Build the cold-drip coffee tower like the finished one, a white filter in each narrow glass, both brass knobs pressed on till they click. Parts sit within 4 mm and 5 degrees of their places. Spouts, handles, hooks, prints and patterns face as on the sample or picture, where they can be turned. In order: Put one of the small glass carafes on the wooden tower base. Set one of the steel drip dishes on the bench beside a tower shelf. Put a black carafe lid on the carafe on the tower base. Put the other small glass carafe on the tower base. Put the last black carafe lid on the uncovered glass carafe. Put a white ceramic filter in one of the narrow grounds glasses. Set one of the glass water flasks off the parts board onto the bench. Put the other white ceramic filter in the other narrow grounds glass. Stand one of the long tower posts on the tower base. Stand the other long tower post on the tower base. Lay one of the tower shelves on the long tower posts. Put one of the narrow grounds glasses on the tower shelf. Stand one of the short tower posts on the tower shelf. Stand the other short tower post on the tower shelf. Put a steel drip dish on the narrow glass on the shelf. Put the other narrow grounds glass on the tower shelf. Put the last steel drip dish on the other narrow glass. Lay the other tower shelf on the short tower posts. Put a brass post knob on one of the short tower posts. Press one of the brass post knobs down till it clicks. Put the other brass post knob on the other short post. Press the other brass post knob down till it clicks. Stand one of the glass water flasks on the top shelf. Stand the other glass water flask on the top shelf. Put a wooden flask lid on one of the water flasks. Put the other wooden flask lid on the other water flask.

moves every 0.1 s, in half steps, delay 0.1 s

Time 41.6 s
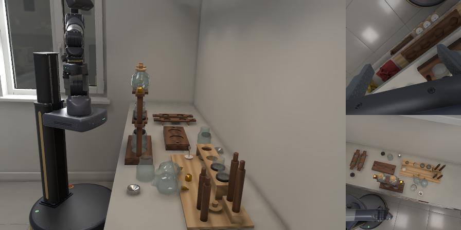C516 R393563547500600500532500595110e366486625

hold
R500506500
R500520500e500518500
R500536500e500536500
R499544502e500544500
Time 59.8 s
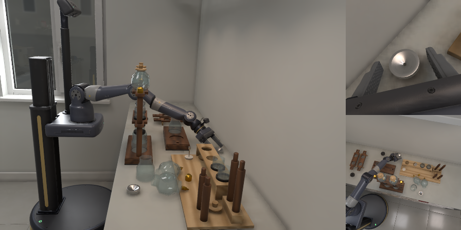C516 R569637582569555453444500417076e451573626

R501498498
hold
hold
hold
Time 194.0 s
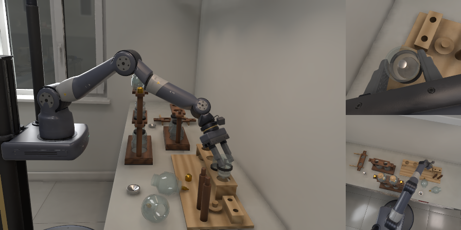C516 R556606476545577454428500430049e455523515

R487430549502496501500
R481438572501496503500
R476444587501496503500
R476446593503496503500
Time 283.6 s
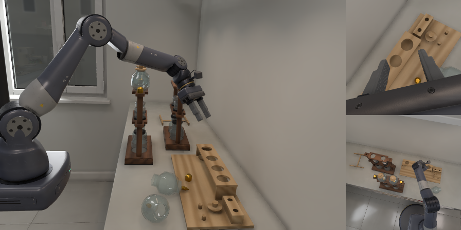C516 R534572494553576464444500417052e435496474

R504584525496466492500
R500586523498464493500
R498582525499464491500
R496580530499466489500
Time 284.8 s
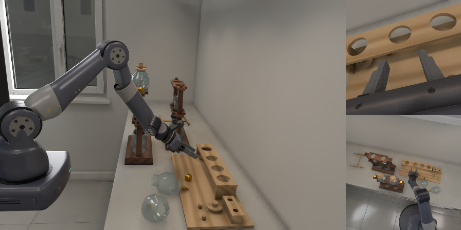C516 R531618520583554509511499401052e447516489

R484520547505484485500
R490510528504490489500
R495502513
R497500503501498498500
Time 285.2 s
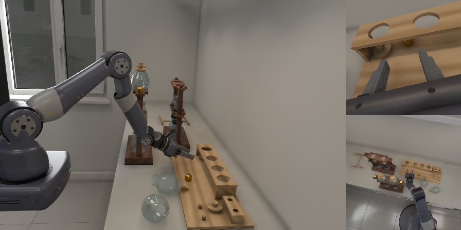C516 R527625532588542523525500403052e448524496

hold
hold
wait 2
R499496496
hold
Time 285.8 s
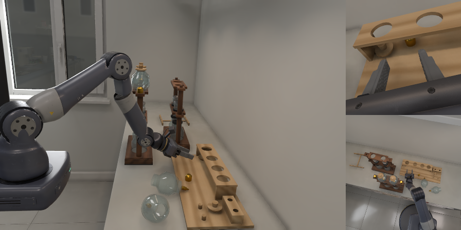C516 R527625533588541524526500403052e448525496

hold
hold
R511502493
R523506489
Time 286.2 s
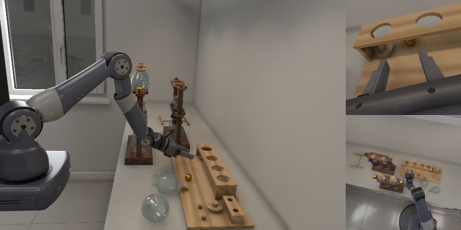C516 R527625533588541524526500403052e448525496

R536512487500502500500
R545518492
R545520499
R540516506
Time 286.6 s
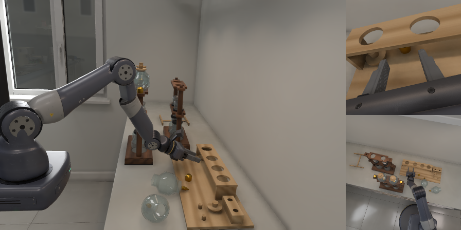C516 R536628531588541523525500403052e452529494

R540516507
R538516507
R537516509
R535514508
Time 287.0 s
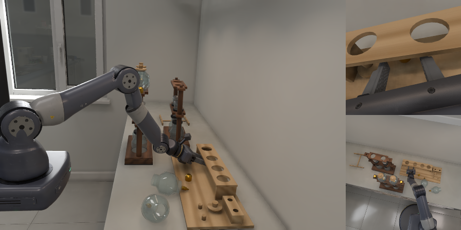C516 R545632533588541523525500403052e456537494

R528512505
R518506502500500500466
R508502501
R503500499
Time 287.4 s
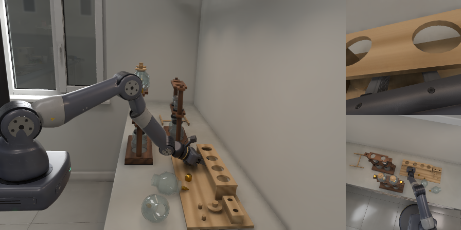C516 R551635535588541522525500403041e458542493

hold
hold
R492494497
R483492494
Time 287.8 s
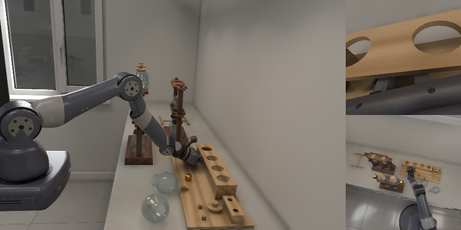C516 R551635535588541522525500403027e458543493

R467492491
R454494486
R446496484
R444496485
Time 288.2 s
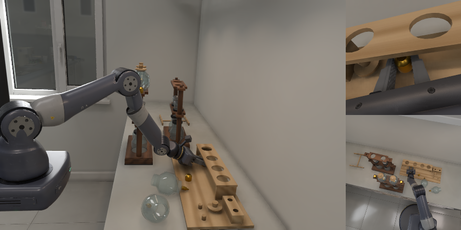C516 R543635532588541523525500403027e457539494

R448488486
R452478486
R459456484
R469434485501502498500
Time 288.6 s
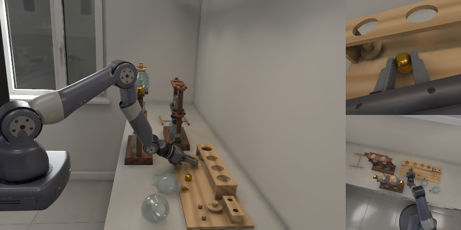C516 R534632530588541523525500403027e453532495

R490416480501506498500
R509406474501508498500
R524400468500510500500
R531398466500512500500
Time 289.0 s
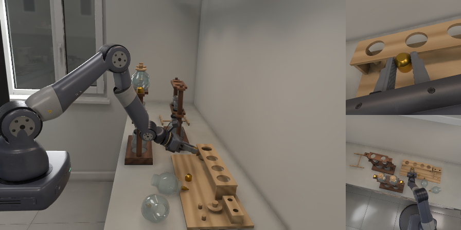C516 R532613525590540519521500402027e447518490

R530398468501514498500
R528398469501516498500
R522398474501518498500
R517392476501520498500
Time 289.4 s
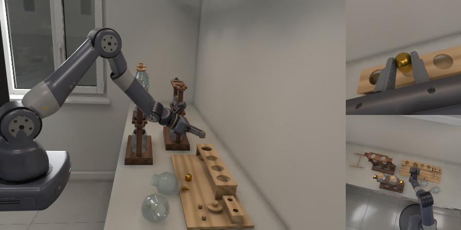C516 R538592518591540509510500400027e441505483

R507392479500524500500
R500390483500528500500
R489394488499530502500
R480396491499532502500
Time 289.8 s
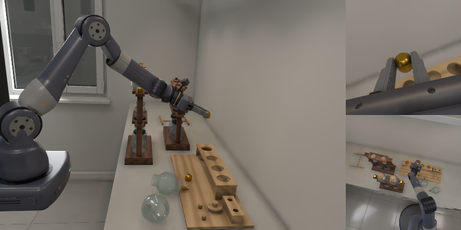C516 R540571515592540494494500400027e433496479

R472396495499534502500
R467398497501536503500
R460396499502536501500
R456402499500534500500
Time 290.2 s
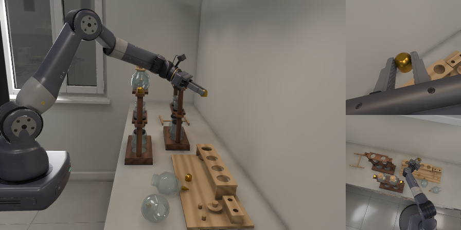C516 R533546514585542469466500406027e425492479

R456408499499532497500
R458420498499528497500
R466440499499520497500
R477462498499512497500
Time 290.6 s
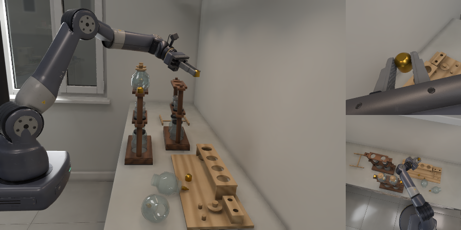C516 R524528514577542451446500416027e422491482

R490482499499506497500
R497492497
hold
hold
hold
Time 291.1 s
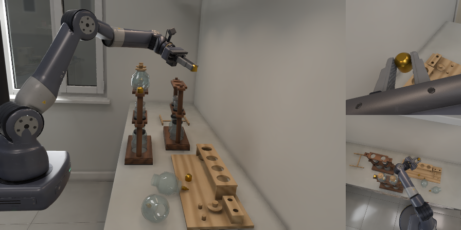C516 R522524515575541448443500418027e421492483

hold
B500501500
B500506500
B500513500
B500521500
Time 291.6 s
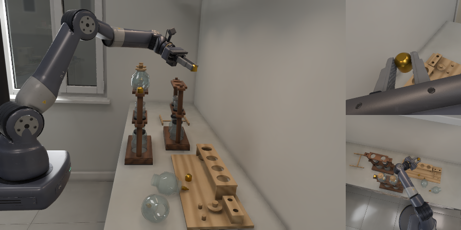C516 R522524516575541448443500418027e421492484

B500528500
B500535499
B500541499
B500546499
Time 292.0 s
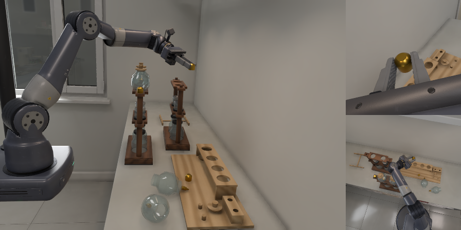C516 R520525529575541448443500418027e420492495

B500552500
B500557500
B500561499
B500565499
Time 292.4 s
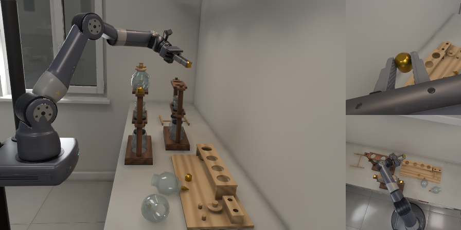C516 R518525548575541448443500418027e417492517

B499567499
B499570499
B500572499
B500573499
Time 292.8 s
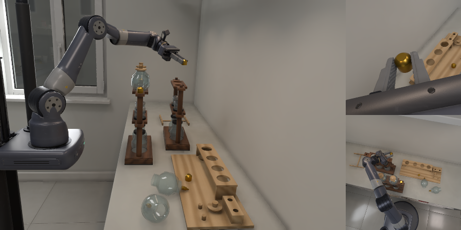C516 R514524581575541448443500418027e414492546

B500573499
B500571499
B500569500
B500567500
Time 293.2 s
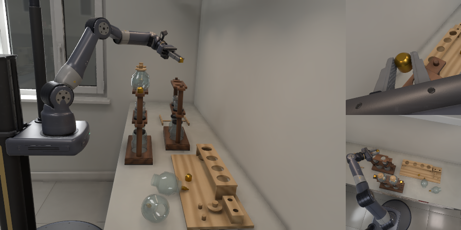C516 R510525612575541447442500418027e410492577

B500565499
B500561499
B500558499
B500552499
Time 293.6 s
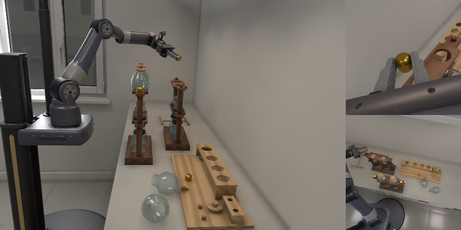C516 R508524636575541447442500418027e407492605

B500548499
B499541500
B499535500
B500529500
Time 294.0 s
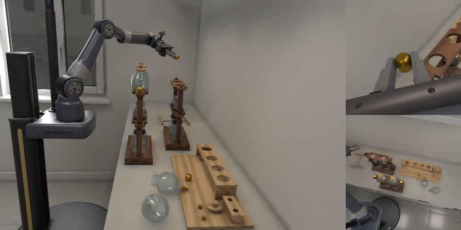C516 R505525659574541447442500419027e405492626

B501522500
B500515500
B500508499
hold
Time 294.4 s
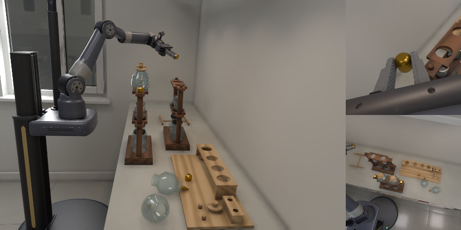C516 R504525667574541447442500419027e403492636

hold
hold
hold
R497510497
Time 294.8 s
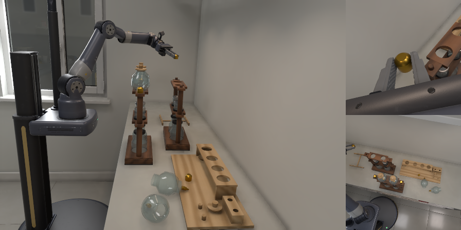C516 R504524667574541447442500419027e403492637

R498524493
R499542491
R499558491
R497564490
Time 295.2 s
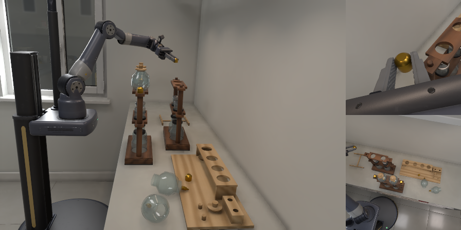C516 R504532666574541447442500419027e404492637

R497562490
R497546490
R498528493
R498514495
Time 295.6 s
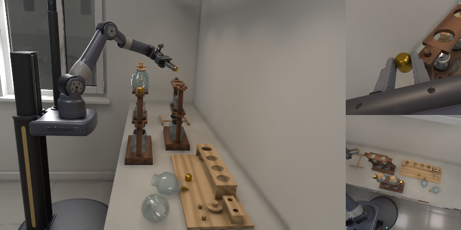C516 R504543665575540447442500419027e405493638

hold
R499498497500498500500
hold
hold
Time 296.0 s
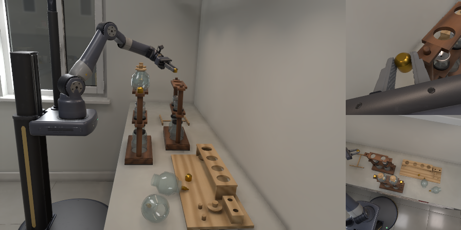C516 R504545665575541447442500418027e405493638

R499498485
R502500469
R504502451
R508504439501502503500
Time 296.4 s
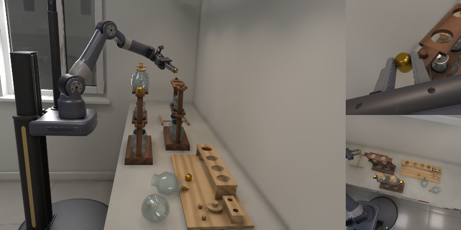C516 R505545660575540448443500418027e405492636

R508508441
R505510449
R500514468
R499516485
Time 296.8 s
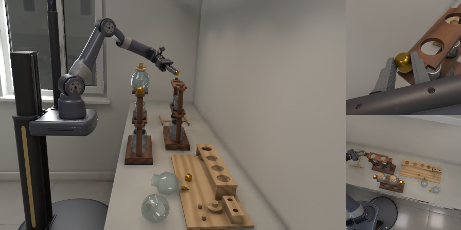C516 R507548649574542447442500419027e405489631

R499516496
R499514497
R499514497
R499516497
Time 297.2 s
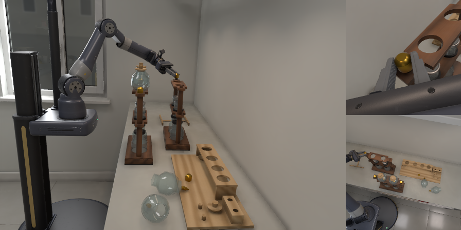C516 R507551648574542447442500419027e406490631

R499514497
R499510497
R497506497
hold
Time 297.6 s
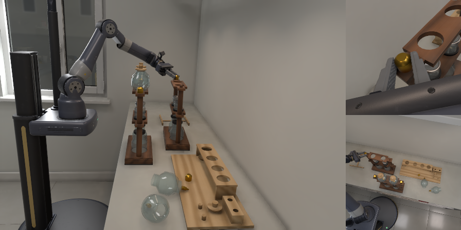C516 R507553648574541447442500419027e407490631

hold
hold
R499502497499500502510
R499498497499500502508
hold
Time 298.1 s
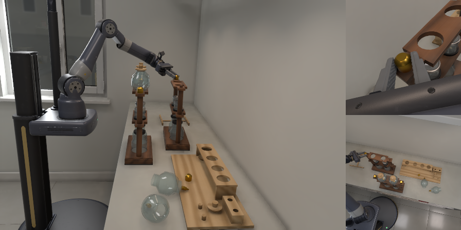C516 R507554648574541447442499418031e407491631

R499494496502500501500
R499484497
R499472497
R499462497503500503500
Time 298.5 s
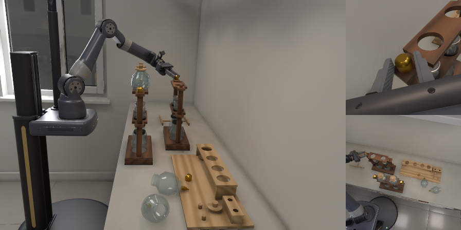C516 R507552648574542447442499418035e406490631

R501460496506500508472
R502474494510500514500
R505492493516498522500
R504498495521498526500
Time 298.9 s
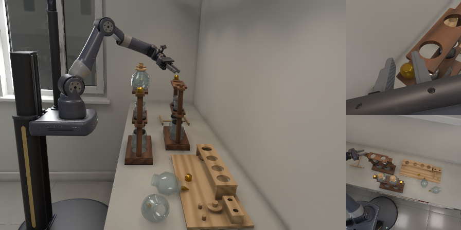C516 R507545648571548449442499418025e404488628

R504500495520500528500
R501502496520500528500
R501504496520500528500
R499502497520500528500
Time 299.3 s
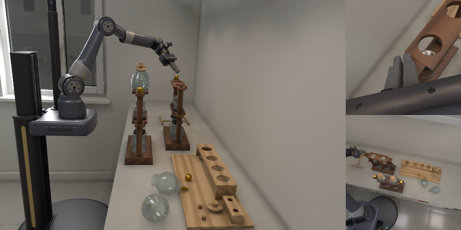C516 R508546648559569458443499418004e406488625

R499502497522500529500
R499502497522500529500
R497502497520500528500
R494502498520500528500
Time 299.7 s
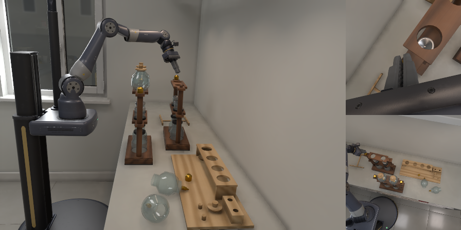C516 R509547648542586471443500418004e411490623

R494502500520500528500
R494502500519500526500
R494502498517500523500
R496500499513502517500
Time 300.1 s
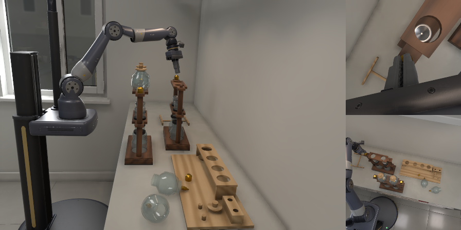C516 R508547648524596484444500417004e418494622

R497500497507502511500
R496502499502500505500
hold
hold
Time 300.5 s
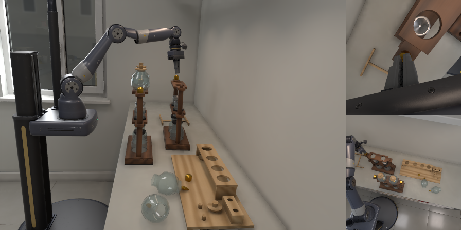C516 R507548648514598490443500418004e421496621

hold
R499506497
R499514497
R499518497
R499518497
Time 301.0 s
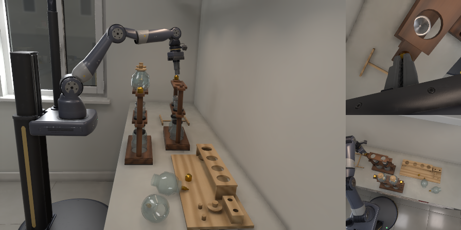C516 R507549648514598490443500418004e422496621

R499526497
R499534497
R501542498
R501548496
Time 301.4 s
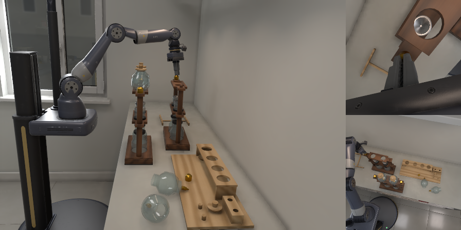C516 R507550648516598491443501418004e421496621

hold
R503548497
hold
hold
R503534497
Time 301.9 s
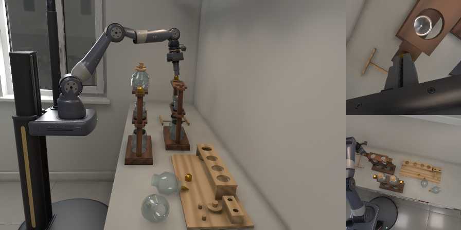C516 R507550648516598491443502418004e421495621

R501520496
R501506496
R499494497499500502540
R499490497500500500540
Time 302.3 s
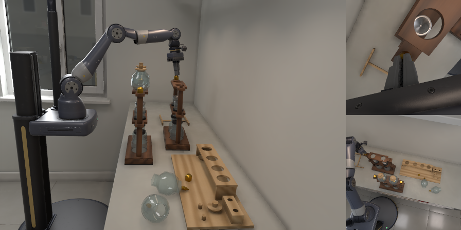C516 R507550648515598490443500418004e421496621

R499490497500500500536
hold
R499500497
R496508499
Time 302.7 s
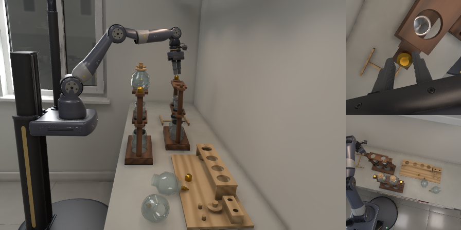C516 R507549648514599490443500418035e422496621

R494518500
R494522500
R494520500500500500474
R496512499
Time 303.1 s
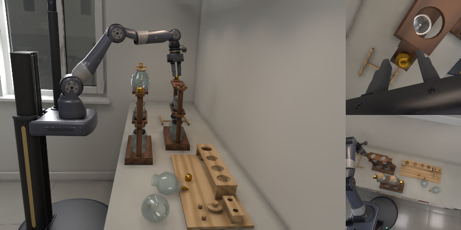C516 R507552649514599490443500418044e421496621

R499506497
hold
hold
hold
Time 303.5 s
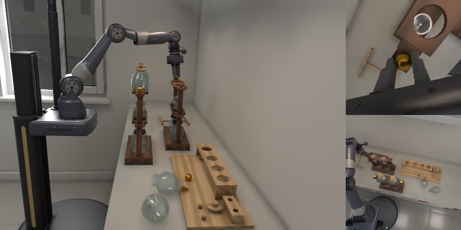C516 R507554649514599490443500418027e421496621

hold
R499496497
R499492497
R499488497
R497484497
hold
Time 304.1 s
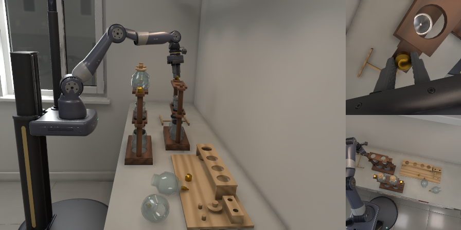C516 R507554649513599490443499418027e421496621

hold
hold
hold
R496500499
R496510499
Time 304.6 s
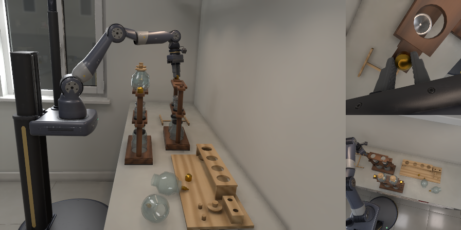C516 R507553649514599490443500418027e421496621

R498520499
R499526497500500500500
R499524497
hold
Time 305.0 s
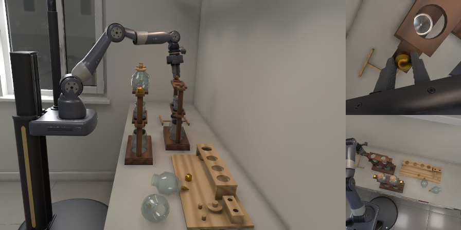C516 R507554649516598490443501418027e420495621

R499516497
R499510497
R499506497
R499502497
